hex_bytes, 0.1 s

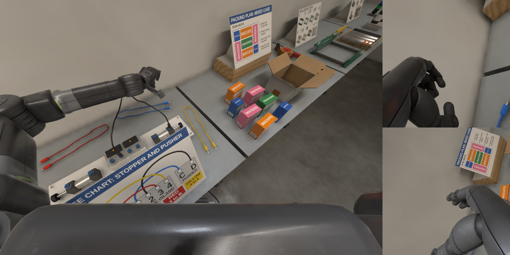R 183 -3 299, -85 7 51, 51 27 82, 96, tips 15 -12 123, 21 106 124, 4 106 125, -13 107 122, -28 104 102. L -184 428 552, -12 87 48, -37 41 -84, 16, tips 17 -25 106, 17 -68 107, 6 -43 74, -10 -41 66, -21 -39 59. Base. Head 0 56. Camera 640, 0 84 55, 100 0 0

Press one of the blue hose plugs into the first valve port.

80080080080080080000080080080080080080080080080080080080080080080083781989379487174ED54800800800800800800800800800800800800800800800800800800800800
